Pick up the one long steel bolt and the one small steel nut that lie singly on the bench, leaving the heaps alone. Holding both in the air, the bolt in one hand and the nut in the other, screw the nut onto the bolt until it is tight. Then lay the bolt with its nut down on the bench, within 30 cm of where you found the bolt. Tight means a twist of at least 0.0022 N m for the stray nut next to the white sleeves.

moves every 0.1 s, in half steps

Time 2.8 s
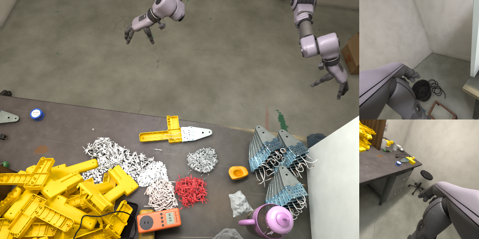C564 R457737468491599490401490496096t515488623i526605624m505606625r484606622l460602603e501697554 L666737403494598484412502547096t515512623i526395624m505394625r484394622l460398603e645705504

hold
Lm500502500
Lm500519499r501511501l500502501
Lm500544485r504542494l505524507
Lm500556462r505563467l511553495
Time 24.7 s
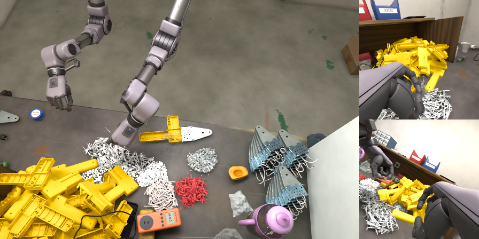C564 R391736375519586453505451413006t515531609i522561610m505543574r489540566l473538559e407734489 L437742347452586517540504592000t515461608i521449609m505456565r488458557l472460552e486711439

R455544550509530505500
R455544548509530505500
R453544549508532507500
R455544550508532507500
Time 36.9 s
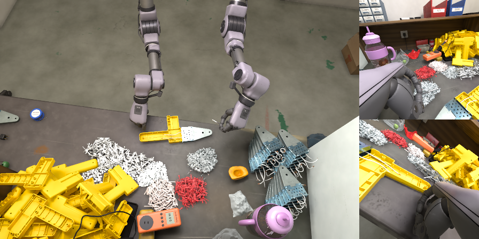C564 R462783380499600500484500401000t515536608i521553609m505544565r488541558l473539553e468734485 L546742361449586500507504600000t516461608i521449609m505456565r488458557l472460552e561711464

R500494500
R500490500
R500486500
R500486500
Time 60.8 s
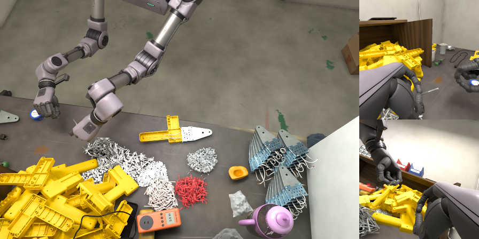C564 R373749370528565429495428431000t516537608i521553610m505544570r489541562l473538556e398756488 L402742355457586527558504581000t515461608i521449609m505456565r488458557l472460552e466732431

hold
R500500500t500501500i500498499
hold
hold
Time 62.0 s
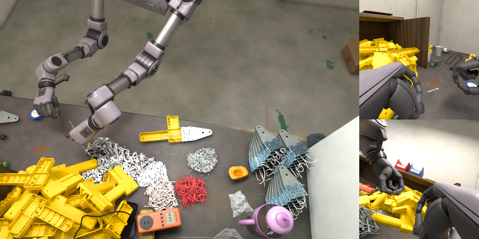C564 R373749370528565429495428431000t516536608i521552610m505544570r489541562l473538556e398756487 L395748355451581533561505579000t515461608i521449609m505456565r488458557l472460552e466732430

L471526503503504510500
L469526504505504510500
L468522508505504510500
L468522508505504510500
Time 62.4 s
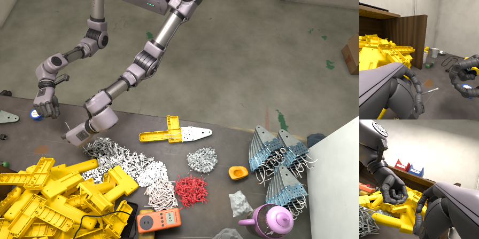C564 R373749370528565429495428431000t516536608i521552610m505544570r489541562l473538556e398756487 L388754356447576537564507577000t515461608i521449609m505456565r488458557l472460552e466730429

L467520509505506510500
L468516512505506510500
L470514513505504510500
L473514511504502508500
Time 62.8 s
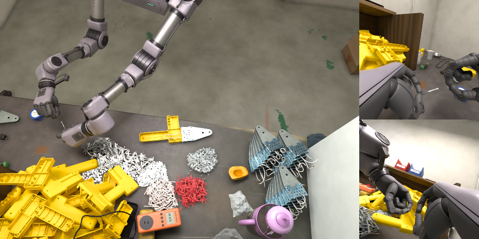C564 R373749370528565429495428431000t516536608i521552610m505544570r489541562l473538556e398756487 L381757359443571542566509575000t515461608i521449609m505456565r488458557l472460552e465728428

L475510510502502507500
L480508510502504505500
L485506505502502505500
L492502504
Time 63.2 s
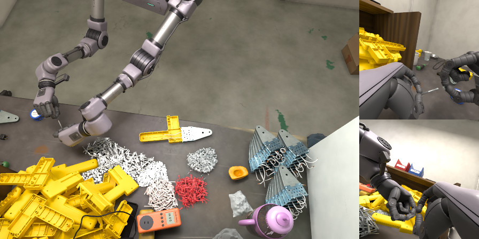C564 R373749369528565429495428431000t516536608i521552610m505544570r489541562l473538556e398756487 L377759361441568544567510574000t515461608i521449609m505456565r488458557l472460552e463725427

hold
hold
hold
hold
L499500502
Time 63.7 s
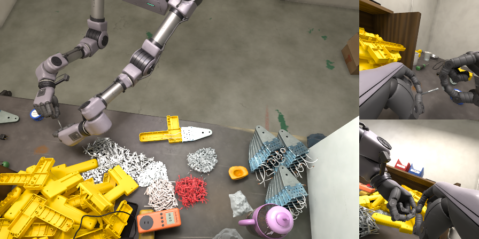C564 R373749370528565429495428431000t516536608i521552610m505544570r489541562l473538556e398756487 L377759361441568544567510574000t515461608i521449609m505456565r488458557l472460552e463726427

L500498506
L499498508
L498498506
hold
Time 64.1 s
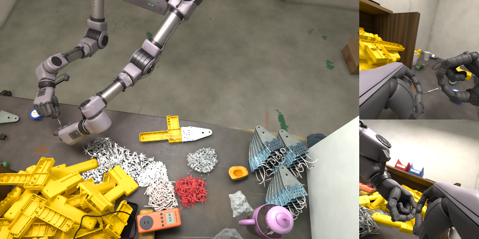C564 R373749370528565430495428431000t516536608i521552610m505544570r489541562l473538556e398756487 L377758362441568544567510574000t515461608i521449609m505456565r488458557l472460552e463727428

hold
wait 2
L502498501
L502496501
hold
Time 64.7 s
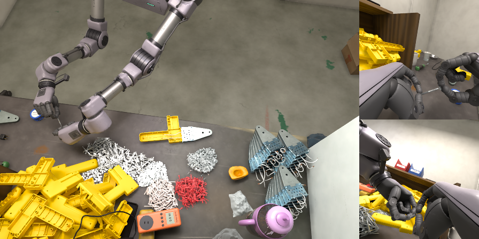C564 R373749370528565429495428431000t516536608i521552610m505544570r489541562l473538556e398756487 L377758362441568544567510574000t515461608i521449609m505456565r488458557l472460552e463727429

hold
hold
L498498499
L497498501
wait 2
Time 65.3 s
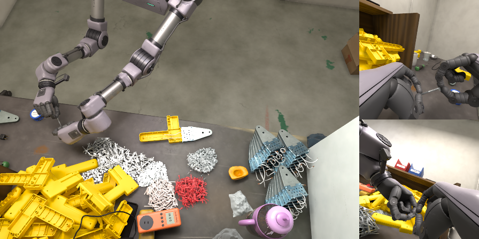C564 R373749370528565429495428431000t516536608i521552610m505544570r489541562l473538556e398756487 L377757362441568544567510574000t515461608i521449609m505456565r488458557l472460552e463727429

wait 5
L499500502
L499498502
L499498502
hold
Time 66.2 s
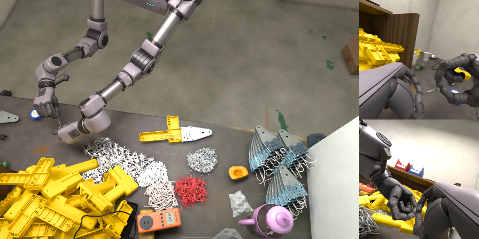C564 R373749370528565429495428431000t516536608i521552610m505544570r489541562l473538556e398756487 L377757363441568544567510574000t515461608i521449609m505456565r488458557l472460552e463727429

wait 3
L499500502
L499498502
L499498502
L499498502
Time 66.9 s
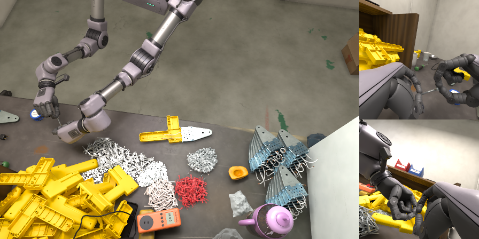C564 R373749370528565429495428431000t516536608i521552610m505544570r489541562l473538556e398756487 L377757363441568544567510574000t515461608i521449609m505456565r488458557l472460552e463728429

L499498504
L499498504
Rt499502499 L499498504
L499498502
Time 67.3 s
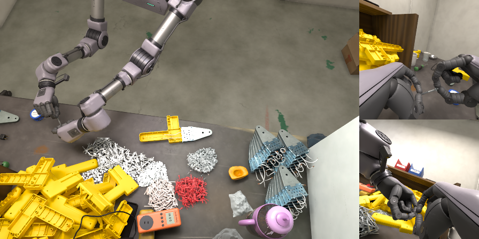C564 R373749370528565429495428431000t515536608i521552610m505544570r489541562l473538556e398756487 L376756364441568544567510574000t515461608i521449609m505456565r488458557l472460552e462728430

L499498502
L499496502
hold
L499498502
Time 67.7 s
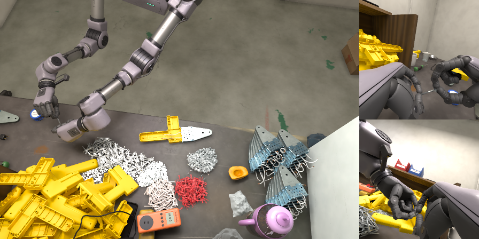C564 R373749370528565429495428431000t514537608i521552610m505544570r489541562l473538556e398756487 L376756364441568544567510574000t515461608i521449609m505456565r488458557l472460552e462729431

L499498504
L497496503
hold
L499498502
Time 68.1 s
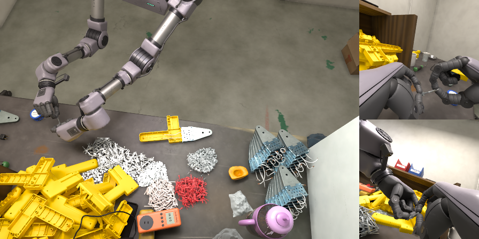C564 R373749370528565429495428431000t515537608i521552609m505544570r489541562l473538556e398756487 L376755365441568544567510574000t515461608i521449609m505456565r488458557l472460552e462729431

Rt501501500
hold
Ri500499500
hold
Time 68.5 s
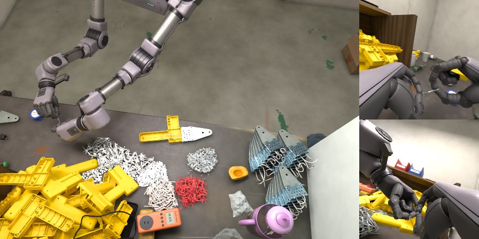C564 R373749370528565429495428431000t515538608i521551609m505544570r489541562l473538556e398756487 L376755365441568544567510574000t515461608i521449609m505456565r488458557l472460552e462729431

hold
hold
Ri500501500
Rt500499500
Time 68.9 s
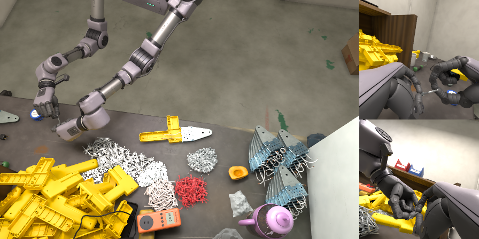C564 R373749370528565429495428431000t515538608i521551609m505544570r489541562l473538556e398756487 L376755365441568544567510574000t515461608i521449609m505456565r488458557l472460552e462729431

Ri500502500
Rt500498500i500502500
Rt500496500i500505500m500500501r500500501l500500501
Rt500494500i501508500m500500502r500499502l500500502
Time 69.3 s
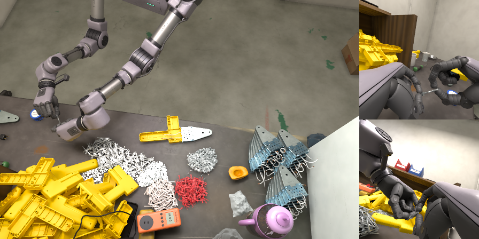C564 R373749370528565429495428431000t515535608i522555609m505544571r489541563l473538557e398756487 L376755365441568544567510574000t515461608i521449609m505456565r488458557l472460552e462729431

Rt500496500m500500503r500499503l500500502
Rl500500502
Rm500500502r500500502
R503500499496494505500
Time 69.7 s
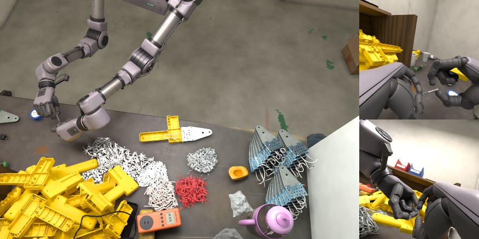C564 R373749370528565429495428431005t515532608i522561609m505544574r489540566l473538559e398756487 L376755365441568544567510574000t515461608i521449609m505456565r488458557l472460552e462729431

R505502498493486513500
R506504496493480521500
R505504491491478526500
R504506489488476528500
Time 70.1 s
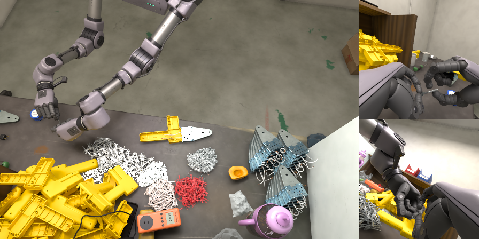C564 R374750368528565429514425436005t515532608i522561609m505544574r489540566l473538559e394754486 L376755365441568544567510574000t515461608i521449609m505456565r488458557l472460552e462729431

R503508491488474528500
R503506492491474526500
R502504494491476524500
R501504496493482519500
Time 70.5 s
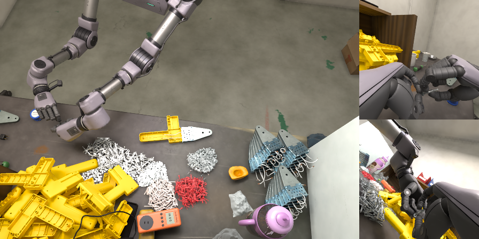C564 R375751367528565429540425447005t515532608i522561609m505544574r489540566l473538559e387750483 L376755365441568544567510574000t515461608i521449609m505456565r488458557l472460552e462729431

R503502497495486515500
R503502499497492509500
R501500498499496504500
hold
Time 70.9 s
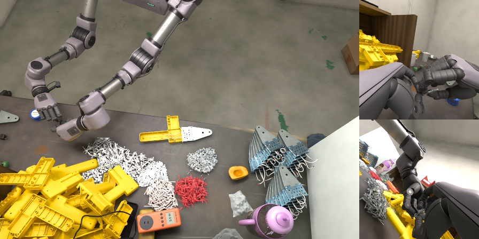C564 R375752366528565429549427452005t515532608i522561609m505544574r489540566l473538559e385748481 L376755365441568544567510574000t515461608i521449609m505456565r488458557l472460552e462729431

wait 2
R500502500
R501502498
R501504496
R501504496
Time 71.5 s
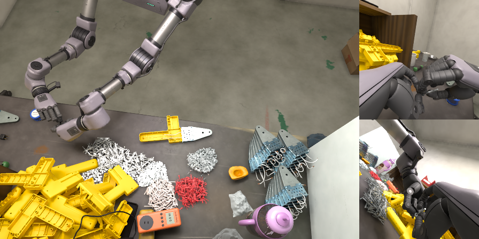C564 R375752366528565429549427452005t515532608i522561609m505544574r489540566l473538559e385748480 L376755365441568544567510574000t515461608i521449609m505456565r488458557l472460552e462729431

R501502496
R501502496
hold
hold
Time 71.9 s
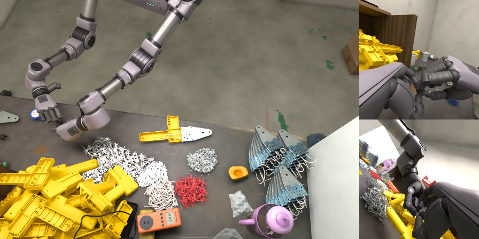C564 R376753365528565429549427452005t515532608i522561609m505544574r489540566l473538559e385747480 L376755365441568544567510574000t515461608i521449609m505456565r488458557l472460552e462729431

R501500498
hold
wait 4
R502502501
Rt500502500i500499500
